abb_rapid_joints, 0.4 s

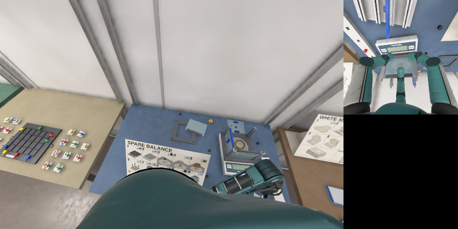R joints 86 13 110 -21 -96 -116, 114 -424 187, 30 -17 -94, 85 49 18, 36, tips 0 -27 152, 23 13 153, -23 13 152. Torso joints 839. Base. Camera 100 -22 875, 56 -18 -81, -30 -95 0
MoveAbsJ [85.9,13.4,110.4,-20.6,-96.3,-115.6], vmax, fine, tool0;
g_MoveTo 36.4;
Set_thumb [0.0,-26.5,152.4];
Set_index [23.2,13.4,152.8];
Set_middle [-22.7,13.1,152.4];
Set_torso [839.2];
Set_base [0.0,0.0,0.0];

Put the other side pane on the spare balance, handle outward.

MoveAbsJ [89.4,11.7,105.1,-25.3,-85.5,-141.7], vmax, fine, tool0;
g_MoveTo 36.2;
Set_thumb [0.0,-26.6,152.4];
Set_index [23.4,13.3,152.7];
Set_middle [-22.2,13.2,152.8];
Set_base [0.1,0.0,0.0];
